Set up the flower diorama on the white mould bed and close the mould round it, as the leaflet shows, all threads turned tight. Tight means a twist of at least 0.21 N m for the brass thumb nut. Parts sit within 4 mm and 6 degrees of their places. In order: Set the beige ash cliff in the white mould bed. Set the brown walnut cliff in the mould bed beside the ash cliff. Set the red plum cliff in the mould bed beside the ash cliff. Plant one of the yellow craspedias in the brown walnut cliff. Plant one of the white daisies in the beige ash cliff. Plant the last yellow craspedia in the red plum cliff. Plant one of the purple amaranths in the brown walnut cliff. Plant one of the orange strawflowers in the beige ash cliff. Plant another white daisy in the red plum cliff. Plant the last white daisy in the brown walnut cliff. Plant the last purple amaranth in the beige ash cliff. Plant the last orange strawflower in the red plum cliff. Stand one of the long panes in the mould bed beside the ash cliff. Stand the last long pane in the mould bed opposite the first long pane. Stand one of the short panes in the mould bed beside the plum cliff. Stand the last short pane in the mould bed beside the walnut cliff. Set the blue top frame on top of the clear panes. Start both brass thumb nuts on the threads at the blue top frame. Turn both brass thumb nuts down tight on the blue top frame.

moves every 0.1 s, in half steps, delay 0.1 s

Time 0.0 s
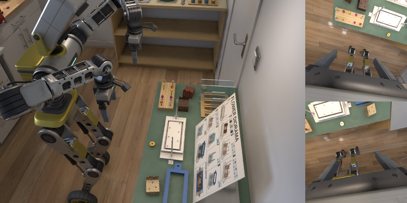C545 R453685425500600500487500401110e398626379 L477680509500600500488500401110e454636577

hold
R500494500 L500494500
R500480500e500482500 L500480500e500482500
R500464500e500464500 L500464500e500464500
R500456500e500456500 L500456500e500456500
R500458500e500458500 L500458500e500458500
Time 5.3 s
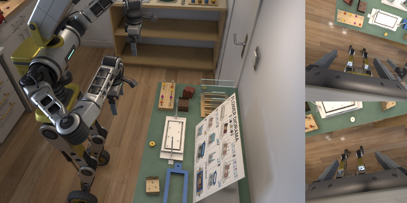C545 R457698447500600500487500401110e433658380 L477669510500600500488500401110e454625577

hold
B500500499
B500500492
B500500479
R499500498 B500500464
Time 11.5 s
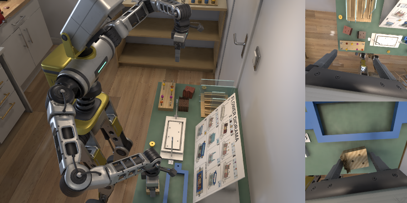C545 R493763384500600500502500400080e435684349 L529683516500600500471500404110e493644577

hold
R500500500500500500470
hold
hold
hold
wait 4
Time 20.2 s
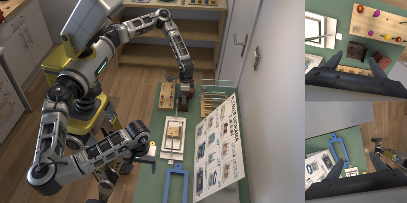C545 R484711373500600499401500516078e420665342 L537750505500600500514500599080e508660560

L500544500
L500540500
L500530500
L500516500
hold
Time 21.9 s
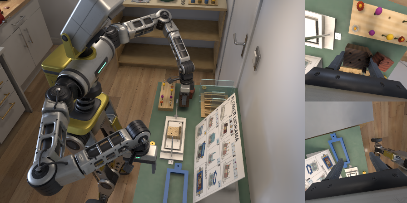C545 R485711373500600499401500516078e420666342 L537745505500600500514500599066e507657562

L499386498
L499386496
L497392490501506502500
L489422470501532502500e503464488
L481458451500562500500
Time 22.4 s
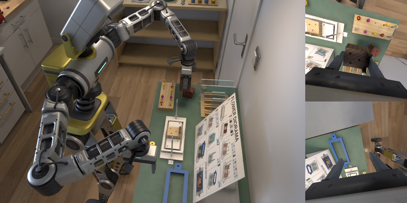C545 R484711373500600499401500516078e420665342 L536716502500600500524500597066e504647565

L477484436500580500500
L473496430500586500500
L472500426500586500500
L472500426498586501500e527494440
L472500426498586501500e524494440
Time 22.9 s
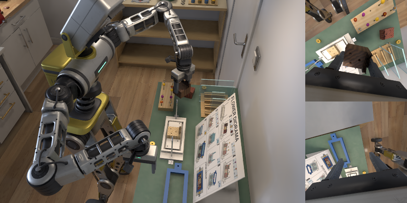C545 R484711373500600499401500516078e420665342 L529714483500600501586500551066e511645551

L473500427498586501500e521498440
L475510433500584500500e520506441
L479526445500576500500e517516448
L486560463497546500500e515530460
L494594482497516500500
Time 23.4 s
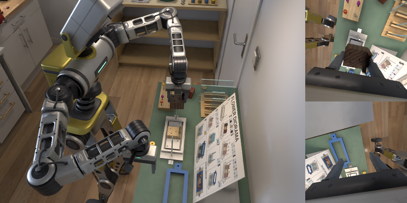C545 R484711373500600499401500516078e420665342 L523721466500600501599500485066e517648536

L498600494
L497586500500500500500
L498574501
L501564502
L501552502
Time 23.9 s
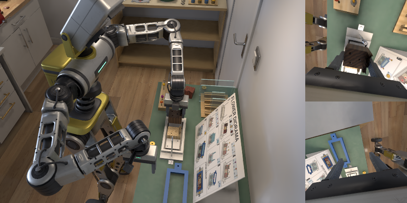C545 R485711373500600499401500516078e420665342 L522744466500600500599500484066e518661532

L500536500
L500520500
L500506500
hold
hold
hold
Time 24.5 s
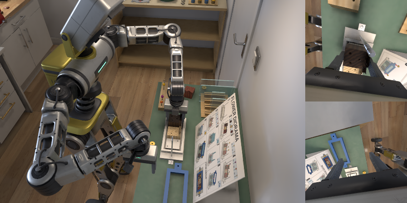C545 R485711373500600499401500516078e420665342 L522750466500600500599500484066e519664531

L500504497
L499510493
L501512494
L500512497500498500500
L500512500
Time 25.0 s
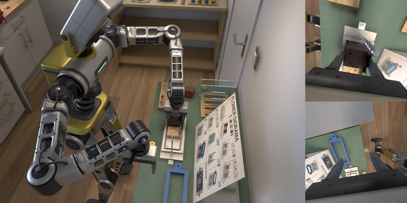C545 R485711373500600499401500516078e420665342 L523752465500600500599500484066e519665529

L498510501
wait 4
L501504502
hold
hold
L500500500
hold
hold
hold
L500500500500500500512
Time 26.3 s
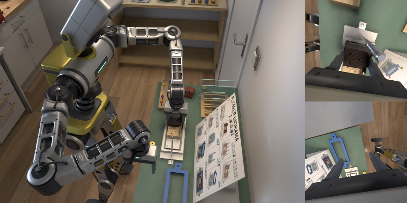C545 R484711373500600499401500516078e420665342 L523753465500600500599500485066e519666529

hold
hold
hold
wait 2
L500478500
L501454502
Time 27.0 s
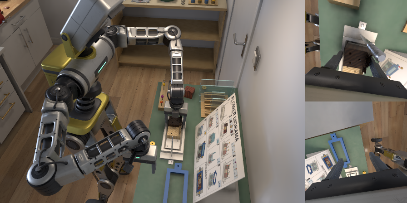C545 R485711373500600499401500516078e420665342 L523751465500600500599500484078e519665529

L501432504500504500500
L503422510500512500500
L515436542500534500500
L528462577501560502503
L538482603501576502500
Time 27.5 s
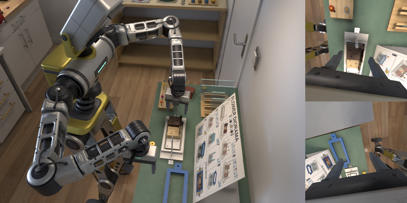C545 R484711373500600499401500516078e420665342 L526735474500600500592500460081e516656541

L544494613500582500500
L544500616500582500500e458496595
L542502617501582502500e457498580
L544500616501582502500e455502572
L544502616500582500500e453504566
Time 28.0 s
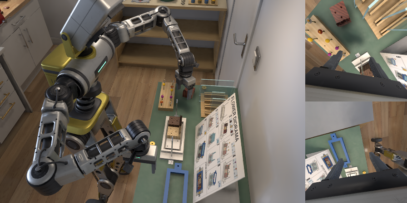C545 R484711373500600499401500516078e420665342 L538734505500600500538500408081e505656565

L542508615500586500500
L540520606500586500500
L530546583502574499500
L520566558502558499500
L512562531502538499500
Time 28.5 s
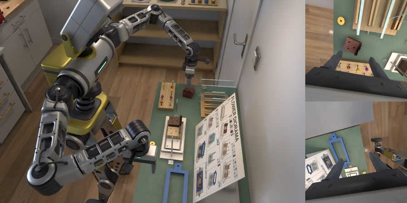C545 R484711373500600499401500516078e420665342 L547743530500600500470500405081e497660575

L506544511500522500500
L500522500
hold
hold
L500500500
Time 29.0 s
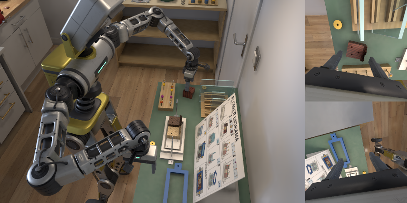C545 R485711373500600499401500516078e420665342 L547749532500600500461500408081e498662574

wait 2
L500516500
L502534499500502500500
L502544499
L501544502
L500540500
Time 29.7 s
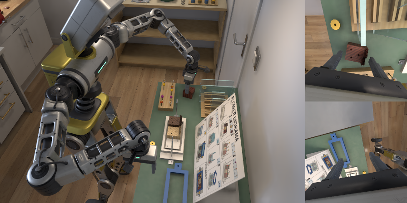C545 R485711373500600499401500516078e420665342 L548756532500600500460500408081e500665571

L500530500
L500516500
hold
hold
L500500500502500499469
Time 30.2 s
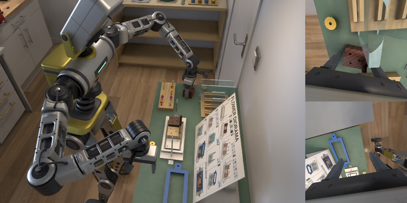C545 R484711373500600499401500516078e420665342 L548762532500600500460500408081e501667570

hold
hold
hold
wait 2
L500478500500498500500e498484504
L500452500500494500500
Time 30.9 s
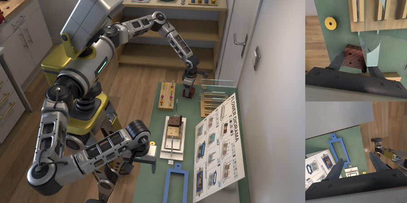C545 R485711373500600499401500516078e420665342 L547761532500600501460501408066e501666570

L500420497500486500500
L498402488498476501500
L499400463498462501500
L496412434500452500500
L497442406501446502500
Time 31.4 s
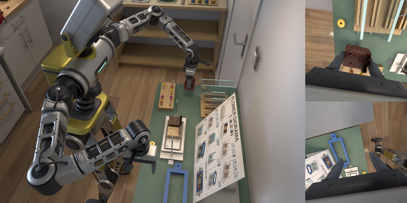C545 R484711373500600499401500516078e420665342 L547739526500600500483500401066e499658573

L496474388501444502500e550482437
L494494380500444500500e553486425
L493498378499444498500e549490417
L490500381500444500500
L485498382500446500500
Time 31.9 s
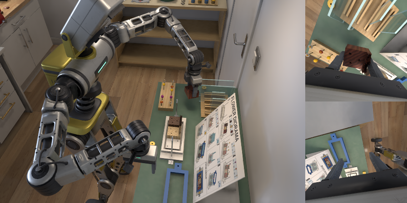C545 R485711373500600499401500516078e420665342 L546733495500600501534500406066e513655552

L475500382499446498500
L465500385499444498500
L451500390499444498500
L444498394499444498500e511496414
L439500398500444500500e505490409
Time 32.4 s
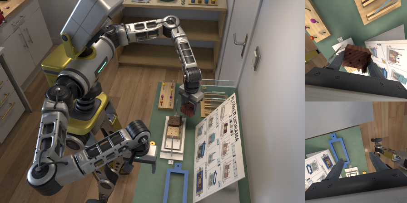C545 R485711373500600499401500516078e420665342 L536733464500600501576500435066e519655528

L436502400498444501500e499494409
L436504403499444498500e494504415
L442506411499444498500e490510416
L459528438500462500500e489518435
L478548466498484501500
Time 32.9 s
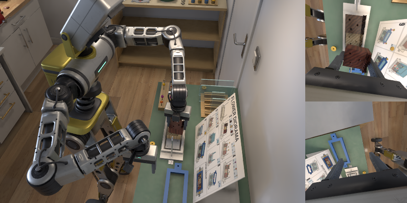C545 R484711373500600499401500516078e420665342 L520735438500600501598500481066e517657505

L494560489
L499562498
L500554500
L500540500
L501520502
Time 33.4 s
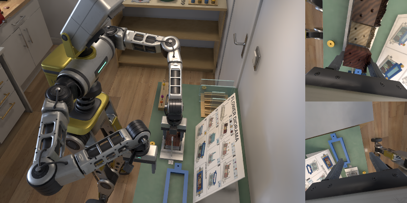C545 R485711373500600499401500516078e420665342 L518750436500600500599500485066e516666501

hold
hold
hold
hold
L500504503
L499510506
